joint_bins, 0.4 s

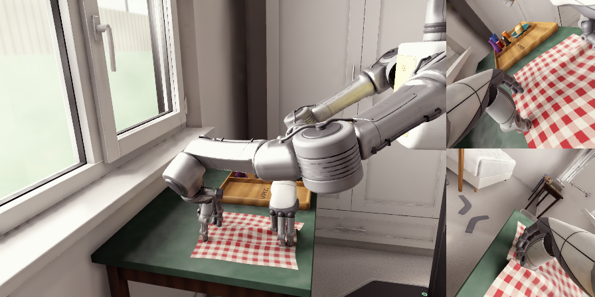R joints 63 1 -80 93 49 -55 18, 422 305 764, -1 1 -100, 5 100 1, 2, tips 20 53 125, 25 70 133, 7 73 132, -11 44 66. L joints 53 60 -58 84 112 -66 -70, 633 306 766, 0 0 -100, 4 100 0, 68, tips 12 -12 134, 26 -91 135, 7 -101 135, -11 -43 71. Torso joints 659. Base. Camera 358 1071 1242, 27 -92 -29, -96 -27 -5

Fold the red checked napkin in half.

128 128 129 129 127 128 129 63 127 111 137 129 143 131 128 131 132 128 128 132 129 129 128 130 128 128 129 149 127 129 127 128 130 128 128 130 127 128 128 126 128 128 128 128
